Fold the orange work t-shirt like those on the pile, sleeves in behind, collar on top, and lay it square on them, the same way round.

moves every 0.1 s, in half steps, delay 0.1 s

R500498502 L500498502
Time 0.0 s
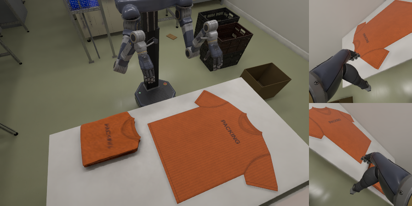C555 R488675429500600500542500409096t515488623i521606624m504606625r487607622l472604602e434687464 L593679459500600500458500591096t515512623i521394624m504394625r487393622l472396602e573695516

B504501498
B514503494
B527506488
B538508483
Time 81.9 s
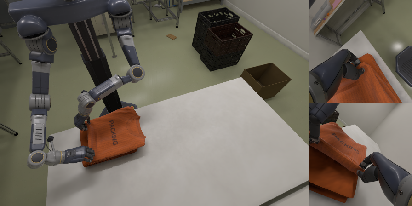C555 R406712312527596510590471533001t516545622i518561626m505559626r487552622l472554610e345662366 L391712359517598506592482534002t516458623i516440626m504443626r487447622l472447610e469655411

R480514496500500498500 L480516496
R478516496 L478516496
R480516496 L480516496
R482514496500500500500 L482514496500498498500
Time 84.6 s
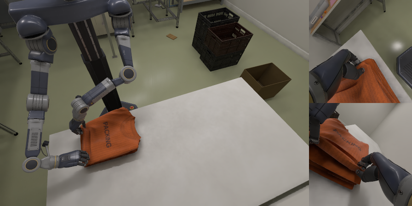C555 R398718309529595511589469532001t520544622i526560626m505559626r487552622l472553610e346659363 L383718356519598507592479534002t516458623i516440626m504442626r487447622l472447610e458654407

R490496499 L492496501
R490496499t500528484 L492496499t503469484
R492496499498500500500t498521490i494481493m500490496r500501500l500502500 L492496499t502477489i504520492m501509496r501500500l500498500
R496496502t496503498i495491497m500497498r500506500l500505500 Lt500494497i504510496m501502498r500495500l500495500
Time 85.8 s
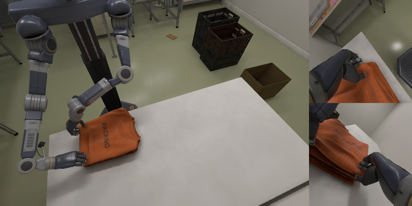C555 R394717307529595510589469532022t514528625i521565625m504565625r487565622l472567610e345658362 L379717355519598507592479533025t514474624i521435625m504434625r487434622l472432610e454652406

R496496502t500495500i500505500m500505500r500505500l500505500 L496496502t501503500i500496500m500496500r500495500l500495500
R496496502 L496498502500500498500i500497500m500497500
R496496504t500495500i500505500m500505500r500505500l500505500 L496498502t500504500i500495500m500496500r500496500l500496500
R496494504 L496496502t500504500m500496500r500497500l500496500
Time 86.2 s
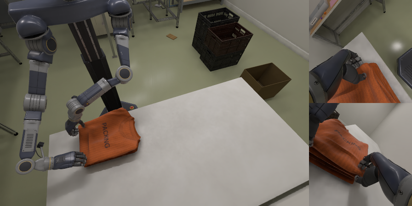C555 R393717306529595510589469532031t515524625i521570625m504570625r487570622l472572610e344657362 L378717355520598507592479533032t515477624i521430625m504430625r487429622l472427610e452651405

R494490501t500496500i500504500m500504500r500504500l500504500 L494490499t500504500i500496500m500496500r500496500
R490484501t500497500i500503500m500503500r500503500l500503500 L492484499t500504500i500497500m500496500r500497500l500497500e493486491
R484476500t500495500i500505500m500505500r500505500l500505500 L486478498t500505500i500496500m500495500r500495500l500496500e491482491
R480470500m500503500r500503500 L484470498498500502500r500497500e491484491
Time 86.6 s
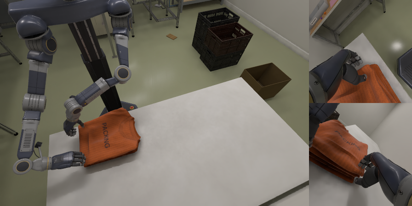C555 R391715306529595510589469533040t515520624i521574625m504575625r487575622l472577610e342657362 L376715354520598507592478533041t515481624i521425625m504425625r487425622l472423610e451649404

R480458502500502504500t500495500i500505500m500505500r500505500l501505500 L492458503497498506500t500505500i500495500m500496500r500496500l500495499
R483450508497502506500m500503500e466502512 L503450508497496510500m500497500r500497500
R487446511497504508500t500495500i500504500m500505500r500505500l500504500 L507446511495496511500t500504500i500495500m500496500r500496500l500496500
R487448509497504508500m500503500 L509448511495496510500t500503500r500496500l500497500
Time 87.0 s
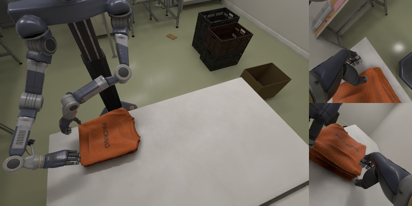C555 R386705306526596509591472532050t515515624i521579625m504580625r487580622l473583610e336657365 L374705354515599505592484535051t515486624i521420625m504420625r487420622l472418609e456648404

R487456511499504506500t500496500i500504500m500504500r500503500l500503500 L519456514497496508500t500503500i500497500m500497500r500496500
R489464513500504504500t500497500r500503500l500503500 L526462519499496506500t500503500i500497500m500497500r500497500l500497500
R490472515500502504500t500497500i500503500m500503500 L534466524499496506500t500503500m500497500r500498500
R490476517500502504500t501497500i500503500m500503500r501503500l500503500 L539468526498494504500t500503500i500497500m500497500r500497500l500497500e549506515
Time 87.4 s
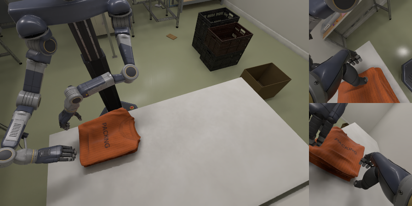C555 R383696308522597507593477529058t514510624i521583625m504584625r487584622l472587610e332658367 L379696357509600503592490539058t515490624i521416625m504416625r487416622l472414609e465650406

R490476517498502504500 L541472527498494504500l501499500e547504515
R492476517498502504500t500497500i500503500m500503500r500503500l500502499 L541472527500494504500t500503500i500497500m500497500r500497500
R490478517500504504500t500498500 L539472526500494504500m500498500l501499500
R490478517500504504500t500497500i500503500m500502500r500503500l500502499 L539470526498496502500t500503500i500498500m500497500r500498500
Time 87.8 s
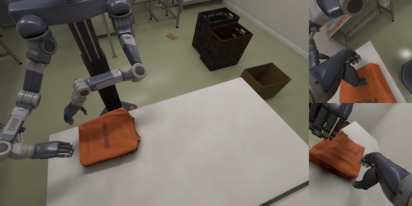C555 R381692311519598505594480528064t515507624i521587625m504587625r488587622l472589609e329660370 L388689362505600502590494543065t515493624i521413625m504413625r487413622l473412609e475652411

R490478517500502504500l501500500 L541470527498496502500l500499500
R490476517500502504500t500497500i500502500m500502500r500502500l501500500 L541472527500494504500t500503500i500498500m500498500r500498500l500497499
R490476517500502504500t500498500 L542472525500494504500
R492478517498502504500t500498500i500502500m500503500r500502500l500501500 L542470525500494504500t500502500i500497500m500498500r500497500l500497499
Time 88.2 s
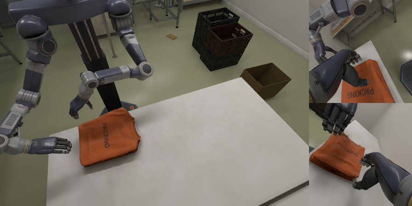C555 R379687314517599504595483526069t515505624i521589625m504588625r488589622l473590609e328661372 L395684367503600501589497546069t515495624i521412625m504411625r487411622l473410609e482654415

R492480517500504504500m500502500 L541474527500494502500
R492480515500504504500t500498500i500502500m500502500r500502500l500502500 L541478527498496502500t500502500m500498500e533500528
R493484513l500503499 L545484527500496500500
R494488513500502502500i500501500m500501500 L547488527500494500500i500499500r500499500l500499500
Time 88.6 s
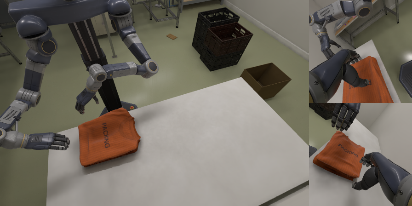C555 R376683317514599503596486523073t515503624i521591625m504591625r488592622l473591608e326662375 L406678373500600499586500550073t515497624i521409625m504409625r487408622l473407608e491655424

R496488514t500499500i500501500r500501500 L547490527500494500500
R496486514500502502500t500499500i500501500m500501500l500502499 L547492527500496500500t500501500i500498500m500499500r500498500l500499499
R496488514t500499500i500501500r500501500 L547492527500496500500
R494488513500502502500t500499500i500501500m500502500r500501500e489496505 L547492527502494498500t500501500m500498500l499497499
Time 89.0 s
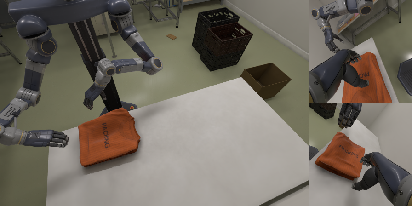C555 R375680319513599503597487522075t515502624i521592625m504592625r488592622l473594608e325662376 L415676377500600499584500554075t515498624i521408625m504408625r487407622l473408608e495657431

R494488513500502502500t500499500i500501500m500501500r500501500e485494504 L547490527502494498500
R494488513500502502500t500498500i500501500m500501500r500502500l499503499e485494504 L547490527500496500500t500502500i500499500r500499500
R496488514500502502500t500499500i500501500m500501500e485494504 L549492526500496500500l500498499
R496486514t500499500i500502500l499504499e485494504 L549492528500494500500i500499500m500499500
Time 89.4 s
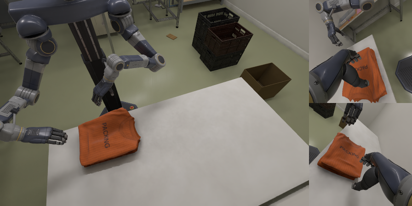C555 R374678322511599502597489520078t515500624i521593625m504593625r487594622l473593608e322661378 L427674383500600500582500557078t514500624i521407625m504407625r487406622l472405607e501659443

R496488514500502502500m500501500e485494504 L547492527500494500500
R496488514500502502500t500499500m500501500r500501500e483492504 L547490527t501501500i500499500m500498500r501499500l500497499
R494488513t500499500m500501500e483492504 L547490527500496498500
R494488513500502502500t500499500i500501500m500502500r500501500l500502499e485492504 L548492525500494498500i499498500r500498500
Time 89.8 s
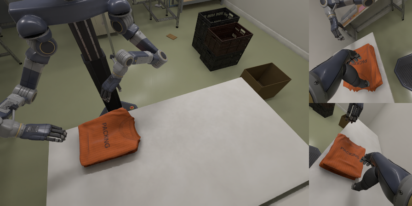C555 R373676324510600502598490519080t515499624i521595625m504594625r487595622l472594607e319660379 L436672388500600499580500560080t515501624i522406625m504406625r487406622l473406608e503661451

R495488511t500499500m500501500e491496505 L542492523502494500500t500501500
R497490510500502500500e496498504 L536494522502496500500
R497494510500502500500e492496503 L528496517
R497496508e490492503 L519496512500498500500
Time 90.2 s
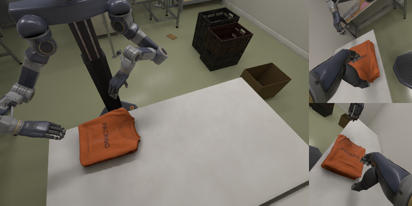C555 R372673326509600502598491518083t515498624i521596625m504596625r487596622l473594607e316659380 L447671394500600500577500563083t515502624i521404625m503405625r487404622l472403606e505661462

R500496504
hold
L502500502
hold
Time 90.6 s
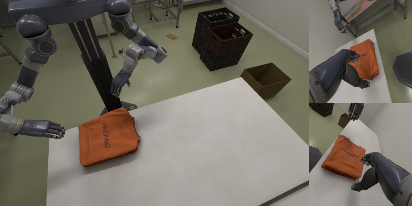C555 R372673327509600502598491518083t515498624i521596625m504596625r487596622l473594607e315658380 L448670394500600500577500564083t515502624i521404625m503405625r487404622l472403606e504661463

hold
hold
hold
hold
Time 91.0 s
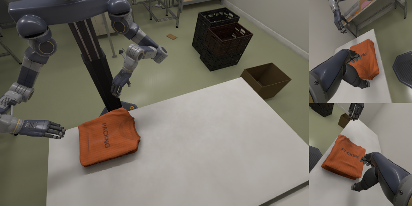C555 R372673327509600502598491518083t515498624i521596625m504596625r487596622l473594607e315658380 L449670394500600500577500564083t515502624i521404625m503405625r487404622l472403606e504661463

hold
hold
hold
hold
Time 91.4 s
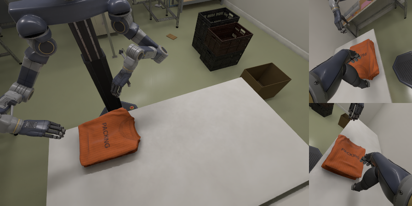C555 R372673327509600502598491518083t515498624i521596625m504596625r487596622l473594607e315658380 L448670394500600500577500564083t515502624i521404625m503405625r487404622l472403606e504661463

done
